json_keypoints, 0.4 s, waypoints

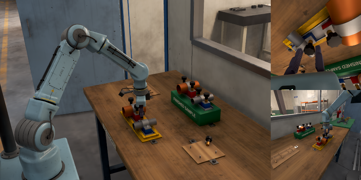R 546 157 91, 0 0 -100, 36 93 0, 37. Base. Camera 99 -1048 774, 30 86 -41, 93 -35 -6
{"arm": {"points": [545.6, 157.4, 211.1, 535.6, 130.2, 91.1, 556.4, 183.7, 91.0]}, "base": [0.0, 0.0, 0.000]}

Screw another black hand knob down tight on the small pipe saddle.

{"arm": {"points": [530.0, 155.2, 210.8, 545.8, 131.0, 90.8, 515.0, 179.4, 90.7]}}
